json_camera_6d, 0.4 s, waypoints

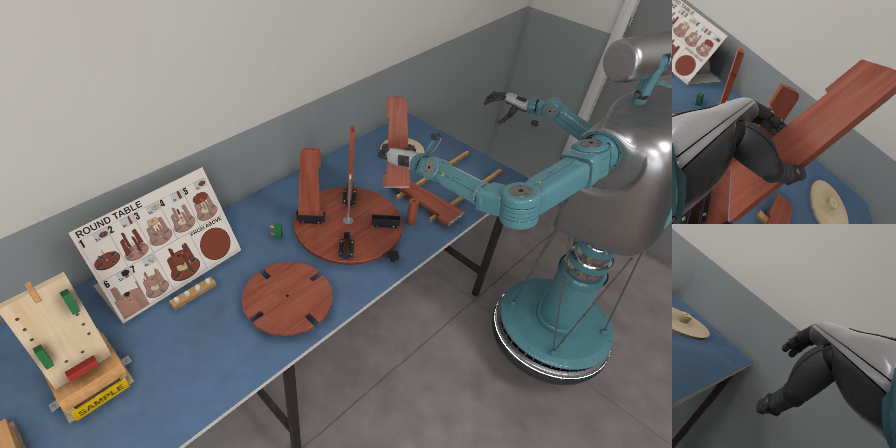R 650 -463 2039, -60 31 73, -61 -78 -17, 84, tips 15 -3 124, 21 96 126, 4 96 125. L 200 -248 1599, 8 -43 90, 99 -3 -10, 60, tips 14 -9 124, 21 -83 125, 3 -85 125. Base. Camera 1216, 2 -72 -70
{"right": {"position": [0.650, -0.463, 2.039], "rotation": [-0.517, 0.549, -0.657, -0.607, -0.776, -0.171], "gripper": 0.084, "thumb": [0.015, -0.003, 0.124], "index": [0.021, 0.096, 0.126], "middle": [0.004, 0.096, 0.125]}, "left": {"position": [0.200, -0.248, 1.599], "rotation": [-0.072, -0.904, -0.421, 0.994, -0.032, -0.100], "gripper": 0.060, "thumb": [0.014, -0.009, 0.124], "index": [0.021, -0.083, 0.125], "middle": [0.003, -0.085, 0.125]}, "base": [0.000, 0.000, 0.000]}

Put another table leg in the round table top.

{"right": {"position": [0.650, -0.463, 2.040], "rotation": [-0.515, 0.552, -0.655, -0.607, -0.775, -0.175], "gripper": 0.084, "thumb": [0.015, -0.003, 0.124], "index": [0.021, 0.097, 0.126], "middle": [0.004, 0.097, 0.126]}, "left": {"position": [0.197, -0.237, 1.589], "rotation": [-0.039, -0.878, -0.476, 0.996, 0.003, -0.087], "gripper": 0.047, "thumb": [0.017, -0.042, 0.118], "index": [0.020, -0.062, 0.123], "middle": [0.004, -0.072, 0.123]}, "base": [0.000, 0.000, 0.000]}
